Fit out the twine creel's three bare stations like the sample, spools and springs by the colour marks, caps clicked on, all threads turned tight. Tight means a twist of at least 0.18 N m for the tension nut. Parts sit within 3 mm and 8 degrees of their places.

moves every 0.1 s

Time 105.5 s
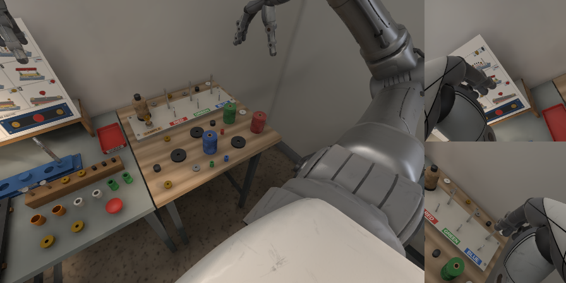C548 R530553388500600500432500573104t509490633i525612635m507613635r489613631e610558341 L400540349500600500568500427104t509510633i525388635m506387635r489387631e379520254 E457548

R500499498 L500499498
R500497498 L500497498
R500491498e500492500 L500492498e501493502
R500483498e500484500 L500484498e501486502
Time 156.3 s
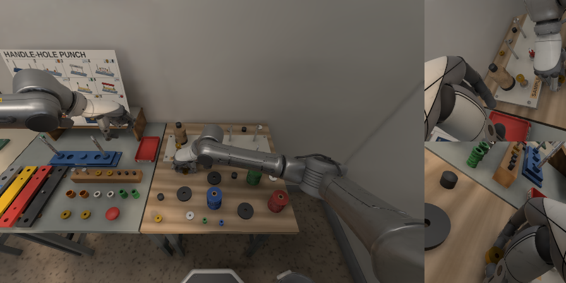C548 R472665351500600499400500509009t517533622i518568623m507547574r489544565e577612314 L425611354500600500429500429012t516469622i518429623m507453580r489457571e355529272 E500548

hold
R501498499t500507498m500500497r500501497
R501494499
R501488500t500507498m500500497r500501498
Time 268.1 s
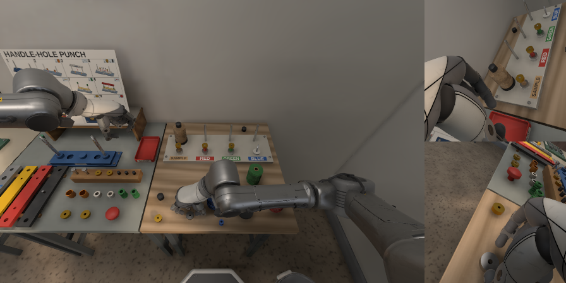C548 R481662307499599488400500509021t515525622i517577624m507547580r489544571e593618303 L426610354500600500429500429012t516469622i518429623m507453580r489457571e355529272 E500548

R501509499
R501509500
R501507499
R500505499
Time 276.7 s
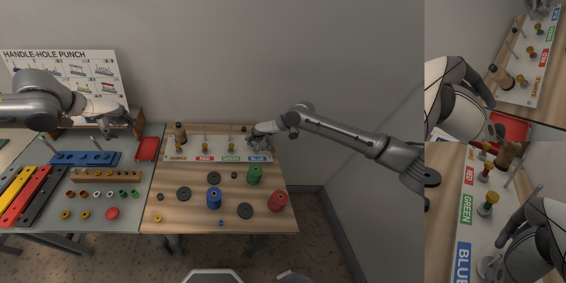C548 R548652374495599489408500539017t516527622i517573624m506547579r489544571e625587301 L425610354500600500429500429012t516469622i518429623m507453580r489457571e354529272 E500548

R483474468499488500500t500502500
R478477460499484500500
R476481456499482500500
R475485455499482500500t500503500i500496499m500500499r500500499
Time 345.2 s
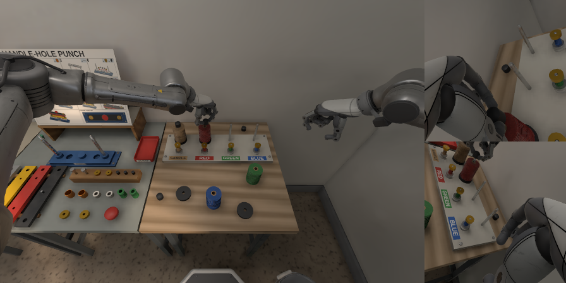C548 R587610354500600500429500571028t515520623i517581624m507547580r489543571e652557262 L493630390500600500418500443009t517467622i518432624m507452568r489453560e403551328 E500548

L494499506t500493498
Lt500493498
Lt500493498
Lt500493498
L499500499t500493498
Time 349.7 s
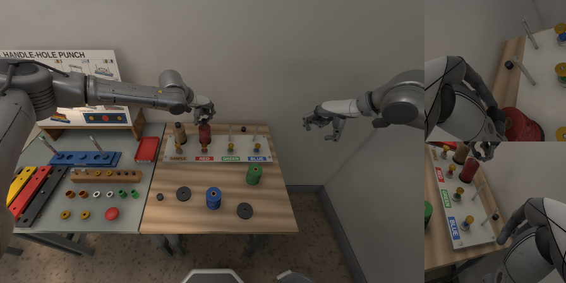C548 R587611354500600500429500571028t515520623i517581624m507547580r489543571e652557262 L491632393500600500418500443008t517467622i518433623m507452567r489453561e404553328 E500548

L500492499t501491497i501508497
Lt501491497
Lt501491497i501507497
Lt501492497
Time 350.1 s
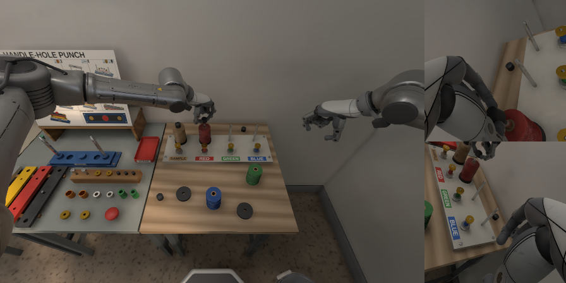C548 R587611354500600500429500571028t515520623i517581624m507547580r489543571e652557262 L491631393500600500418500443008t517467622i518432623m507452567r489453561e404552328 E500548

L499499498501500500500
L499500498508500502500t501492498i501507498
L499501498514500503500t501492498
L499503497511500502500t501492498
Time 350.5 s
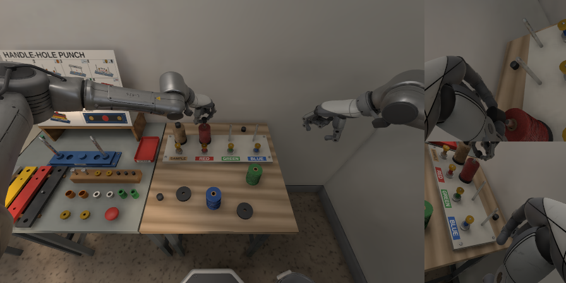C548 R587610354500600500429500571028t515520623i517581624m507547580r489543571e652557263 L491631393497599512418504443009t517467622i518432624m507452567r489453560e401555327 E500548

L499504498505500501500t501492498
L499505499
L499505499
L499506499
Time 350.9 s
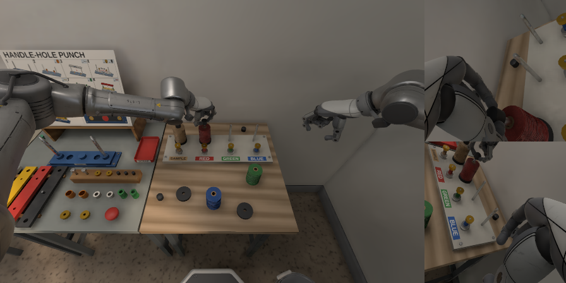C548 R587611354500600500429500571028t515520623i517581624m507547580r489543571e652557262 L491633393496599514418505443009t517467622i518432624m507452567r489453561e401558326 E500548

L499506499e503503501
L499507498e503503501
L499506498
hold
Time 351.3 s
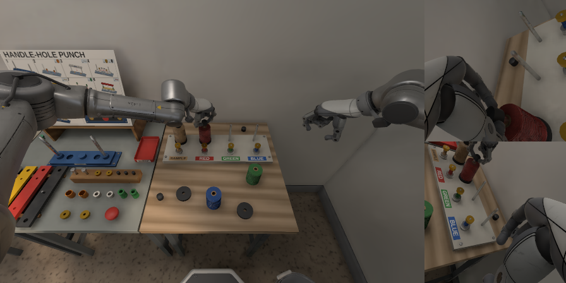C548 R587610354500600500429500571028t515520623i517581624m507547580r489543571e652557263 L491635394496599515418505443008t517466622i518432624m507452567r489453561e401559327 E500548

L499504498
hold
L499503498
hold
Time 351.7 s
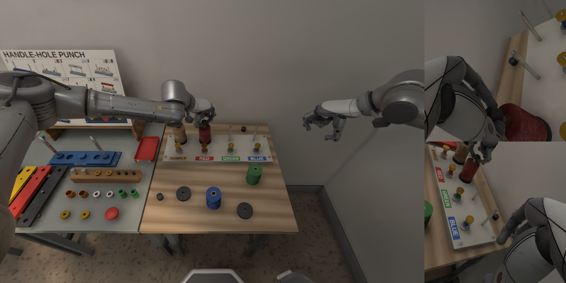C548 R587610354500600500429500571028t515520623i517581624m507547580r489543571e652557263 L491635394496599514418505443008t517466622i518432624m507452567r489453561e401559327 E500548

hold
L499501498
L499499498
L499496498
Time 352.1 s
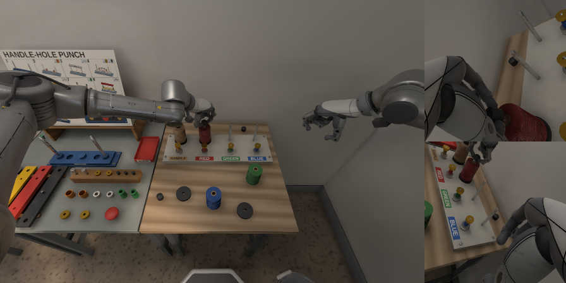C548 R587610354500600500429500571028t515520623i517581624m507547580r489543571e652557263 L491635394496599514418505443008t517466622i518432624m507452567r489453561e401559327 E500548

L499493498t500493498
L499490498
L499490499
L499493499
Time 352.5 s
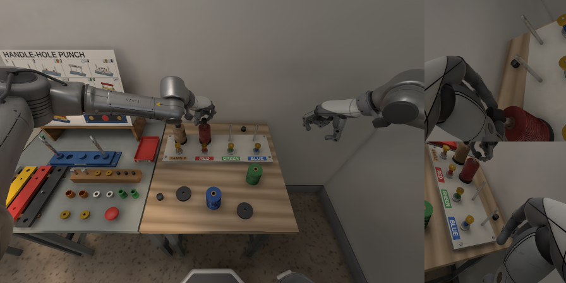C548 R587610354500600500429500571028t515520623i517581624m507547580r489543571e652557263 L491632394496599514418505443008t517466622i518432624m507452567r489453560e401557327 E500548

hold
hold
Lt500493497i501507497
L499499498501500500500t500493497
L499500498506500501500t500493497
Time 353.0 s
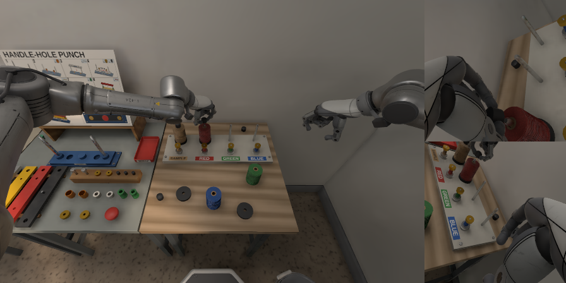C548 R587610354500600500429500571028t515520623i517581624m507547580r489543571e652557262 L491631393496599516418505443008t517467622i518433623m507452567r489453561e401556326 E500548

L499500497511500502500t500492498
L500500497514500502500t500492498
L499500497514500502500t500492498
L500501498509500502500t500492498
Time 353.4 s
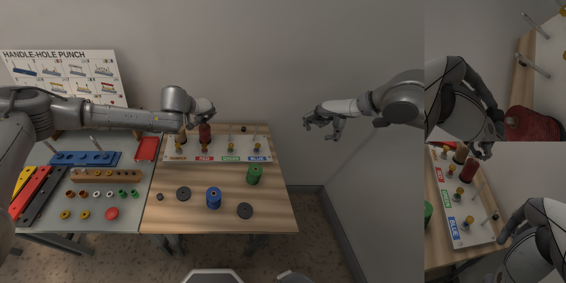C548 R587610354500600500429500571028t515520623i517581624m507547580r489543571e652557263 L491632393493594533418513445008t517467622i518433623m507452567r489453560e397565324 E500548

L500502499t500492498
L500503499t500492498
L499505499t500492498
L499506499t500492497
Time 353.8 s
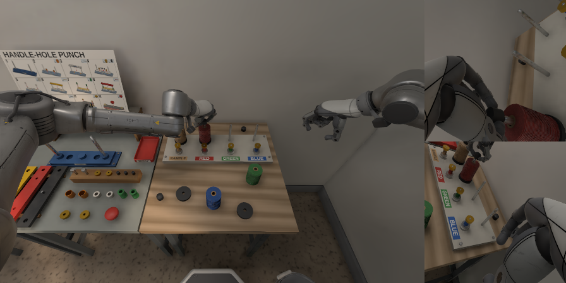C548 R587610354500600500429500571028t515520623i517581624m507547580r489543571e652557263 L491633394492594534418513445008t517467622i518433623m507452567r489453560e397568324 E500548

L499506499t500492497
L499506499t500492497
L499506499t500492498
L499506498t500492498
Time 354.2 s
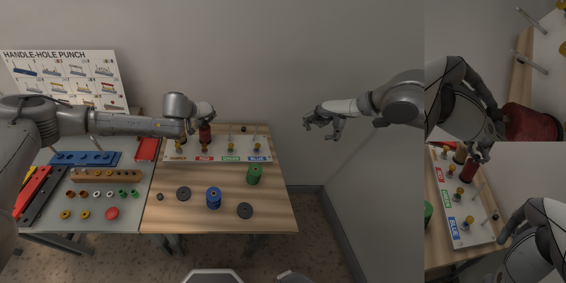C548 R587610354500600500429500571028t515520623i517581624m507547580r489543571e652557263 L491635394492594534418513445008t517467622i518433623m507452567r489453560e398570324 E500548

Lt500493498
Lt500493498
Lt500493498
Lt500493498
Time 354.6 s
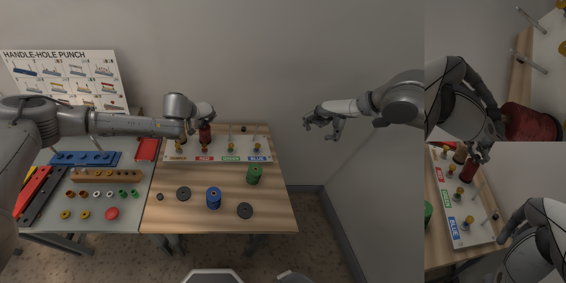C548 R587610354500600500429500571028t515520623i517581624m507547580r489543571e652557263 L491636394492594534418513445008t517467621i518433623m507452567r489453561e398570324 E500548

L499503498t500493498
Lt500492498
L499498500t500492498
L499496500t500492498
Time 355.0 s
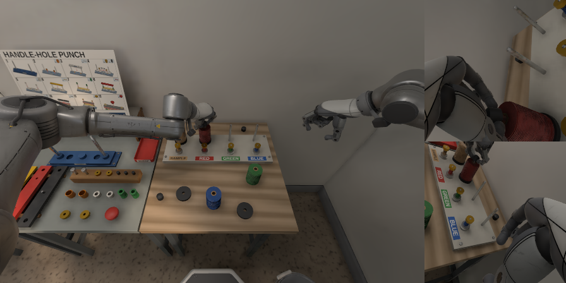C548 R587610354500600500429500571028t515520623i517581624m507547580r489543571e652557263 L491636394492594534418513445008t517467622i518433623m507452567r489453561e398571323 E500548

L499493499t500492498
L499491499t500492498
L499490499t500492498
L499490499t500492497i501506498
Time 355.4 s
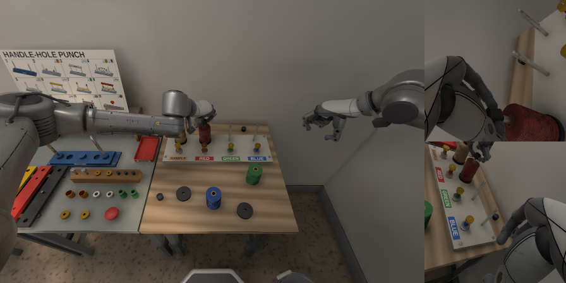C548 R587610354500600500429500571028t515520623i517581624m507547580r489543571e652557263 L491633394492594534418513445008t517467622i518433623m507452567r489453560e397569323 E500548

L499493499t500492497
Lt500492497
Lt500492498
Lt500492498
L499499499501500500500t499492498
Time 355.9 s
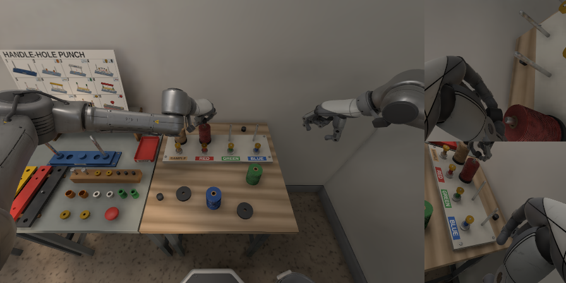C548 R587610354500600500429500571028t515520623i517581624m507547580r489543571e652557263 L491632394492594534418513445008t517467622i518433623m507452567r489453560e397568324 E500548

L499499498506500504500t499492498e503502501
L499500498512500509500t499492498
L499500498516500511500t499492497
L499500498515500510500t499492497
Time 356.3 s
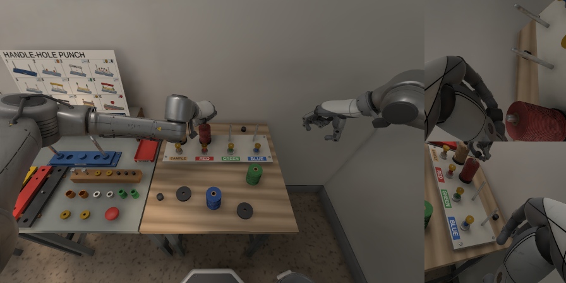C548 R587610354500600500429500571028t515520623i517581624m507547580r489543571e652557263 L491632394483587547416512447008t517467622i518433623m507452567r489453560e398570324 E500548

L499500498510500507500t499492497
L499500499t499492498
Lt499492498
Lt499492498
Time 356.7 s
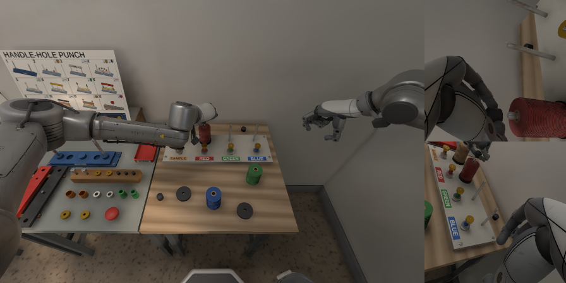C548 R587610354500600500429500571028t515520623i517581624m507547580r489543571e652557263 L490632394478581554416511448008t517467622i518433623m507452567r489453560e400573324 E500548

Lt499492497
L500500497499500498500t499492497
L501501496498500497500t499492497
L501503496498500497500t499492498
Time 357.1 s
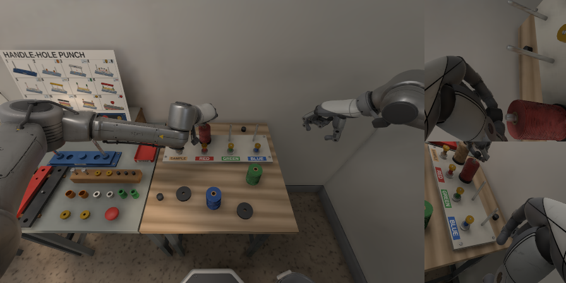C548 R587610354500600500429500571028t515520623i517581624m507547580r489543571e652557263 L491632393479582553416512448008t517466622i518433623m507452567r489453560e399573323 E500548

L501504497498500498500t499492498
Lt499492498
Lt499492497
Lt499492497
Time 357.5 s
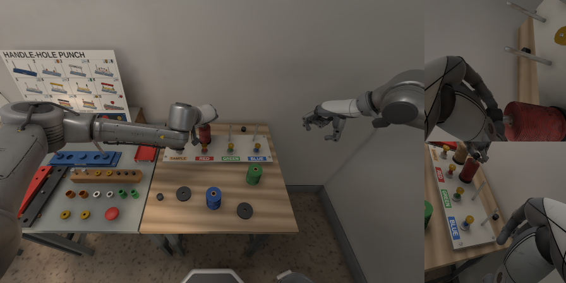C548 R587610354500600500429500571028t515520623i517581624m507547580r489543571e652557263 L492634393481584551416513447008t517466622i518433623m507452567r489453561e399574323 E500548

Lt499492497
Lt499492498
L498500499t499493498
L498501499t499493498
L498502499t499492497
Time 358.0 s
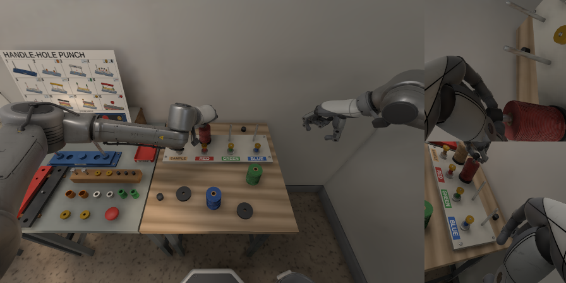C548 R587610354500600500429500571028t515520623i517581624m507547580r489543571e652557263 L491634393481584551416513447008t517467622i518433623m507452567r489453560e399574323 E500548

L499502499t499492497
L499502499t499492497
L499502499t499492498
L499503499t499493498
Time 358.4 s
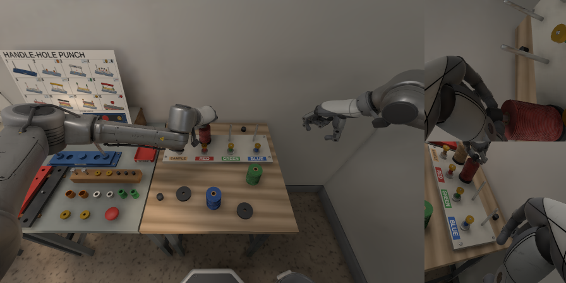C548 R587610354500600500429500571028t515520623i517581624m507547580r489543571e652557263 L491636393481584551416513447008t517466622i518433623m507452567r489453560e399575323 E500548

L499503499t499493498
L499503499t499492497
L499502498t499492497
Lt499492497
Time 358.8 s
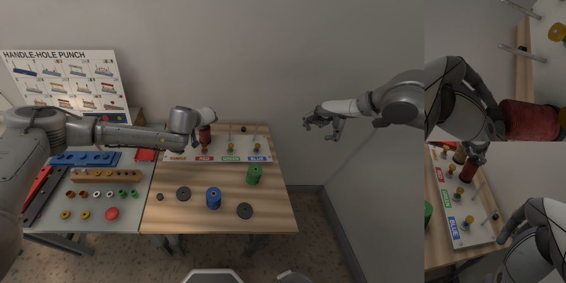C548 R587610354500600500429500571028t515520623i517581624m507547580r489543571e652557263 L491637393481584551416513447008t517466622i518432623m507452567r489453560e399577323 E500548

Lt499493498
Lt499493498
Lt499493498
Lt499493498
L499500499t499493498
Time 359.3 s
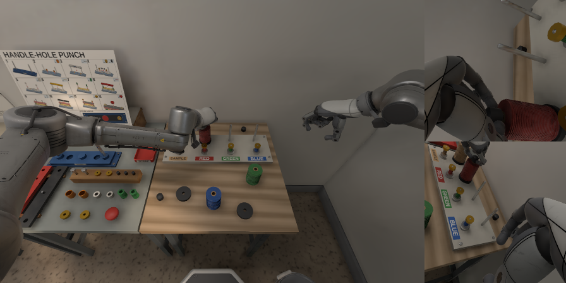C548 R587610354500600500429500571028t515520623i517581624m507547580r489543571e652557263 L491637393481584551416513447008t517466622i518432623m507452567r489453560e399577322 E500548

Lt499495498i501505498
Lt499498499i500502499
Lt500501500i500499500
hold
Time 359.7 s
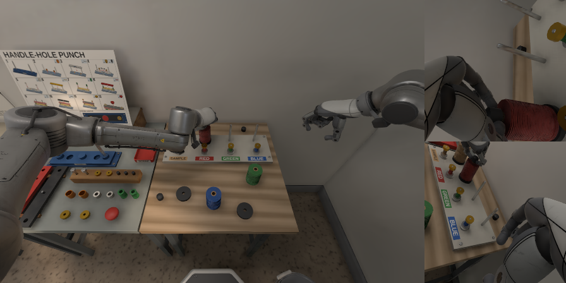C548 R587610354500600500429500571028t515520623i517581624m507547580r489543571e652557263 L491637393481584551416513447009t517467622i518432623m507452567r489453560e399577322 E500548

Lt500501500i500499500
Lt500501500i500499500
Lt500503500i500497500
Lt499505500i499494500m500501504r500501503
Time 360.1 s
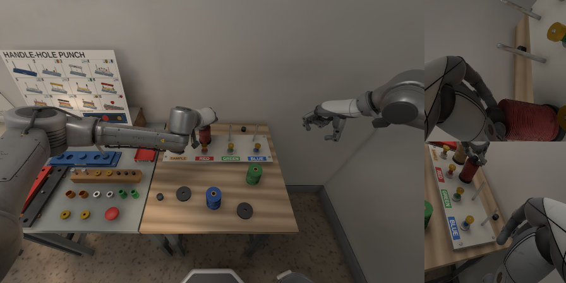C548 R587610354500600500429500571028t515520623i517581624m507547580r489543571e652557263 L491637393481584551416513447012t517469622i518430624m507452567r489453560e399577323 E500548

Li499495500m500501506r500501506
Lm500501506r500501506
L499499499499500500500t500502500m500500507r500501506
L499498499495500498500m500500506r500502505
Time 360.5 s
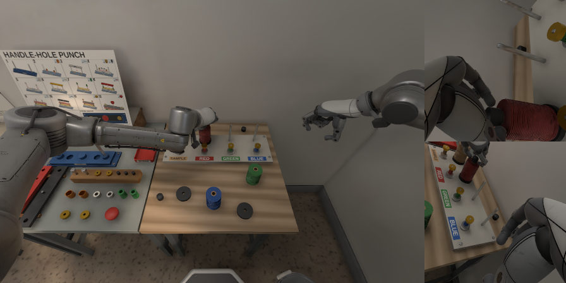C548 R587610354500600500429500571028t515520623i517581624m507547580r489543571e652557263 L491637393481584551416513447018t516473622i517425624m507453574r489455567e399577323 E500548

L499498500491500496500m499500505
L498497501486500494500r500501502
L497497502483500494500m500500502
L497497502482499493500e505470508
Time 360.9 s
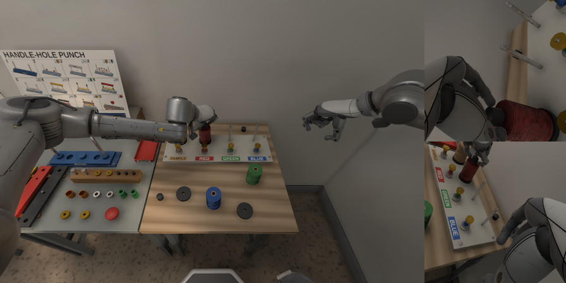C548 R587610354500600500429500571028t515520623i517581624m507547580r489543571e652557263 L491637393487593535417509445019t516474622i517425624m506453579r489457571e399570324 E500548

L498497501482499493500
L498496500482499493500
L498497500483500493500
L498497501486500494500
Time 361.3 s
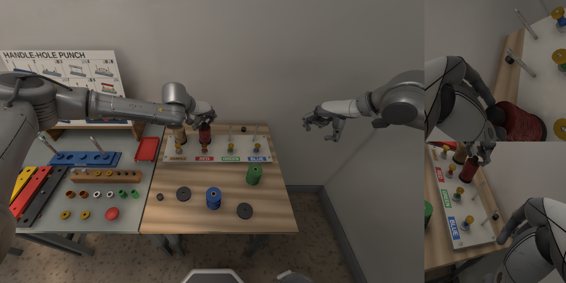C548 R587611354500600500429500571028t515520623i517581624m507547580r489543571e652557263 L491637393496599511418503443019t516474622i517425624m507453580r489457571e402558327 E500548

L499497500489499496500
L499497499493499498500
L499498499
hold
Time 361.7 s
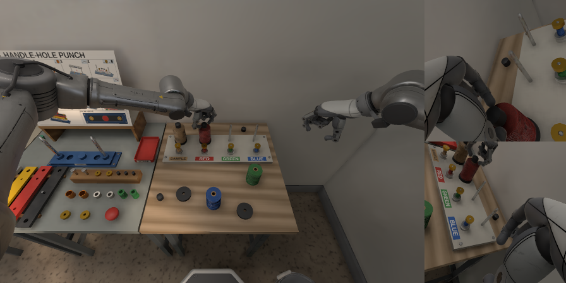C548 R587611354500600500429500571028t515520623i517581624m507547580r489543571e652557262 L491637393500600500418500443019t516474622i517425624m507453580r489457571e404553328 E500548

Lt500499500i500502500
Lt501495500i501505500
Lt501492500i501508500
Lt502490500i501505500
Lt501496500i501505500
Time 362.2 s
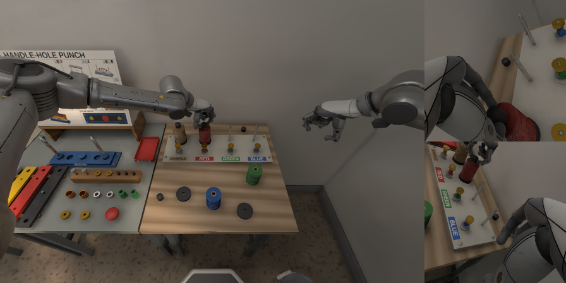C548 R587611354500600500429500571028t515520623i517581624m507547580r489543571e652557262 L491637393500600500418500443010t517467622i518430624m507453580r489457571e405553328 E500548

Lt499500500i500502499
Lt500498499i501506498m500500498r500500499
Lt500494498i501508497m500500496r500500497
Lt500493498i501508497
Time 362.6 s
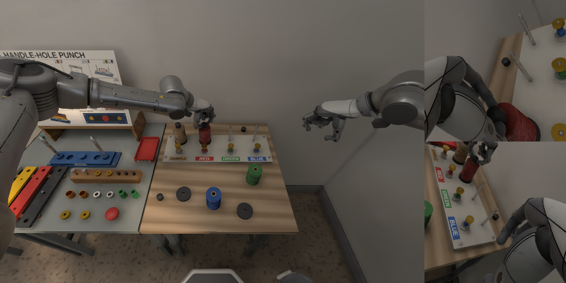C548 R587611354500600500429500571028t515520623i517581624m507547580r489543571e652557262 L491637393500600500418500443009t517468622i518431624m507453579r489457570e405553328 E500548

Lt501492498i501508497m500500497r500500497
Lt501492498m500500497r500500497
Lt500492498m500500497r500500497
Lt500492498m500500497r500500497
